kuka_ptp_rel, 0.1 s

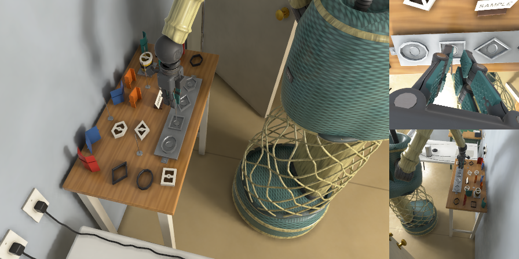R joints 147 -4 23 116 -17 -33 77, 621 -11 979, 0 0 -100, -65 -76 0, 15. Torso joints 629. Base. Camera 663 744 1811, -10 -59 -80, -99 15 1

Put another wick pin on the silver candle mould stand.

PTP_REL {A1 0.64, A2 0.38, A3 0.17, A4 -0.34, A5 0.23, A6 -1.09, A7 -0.30}
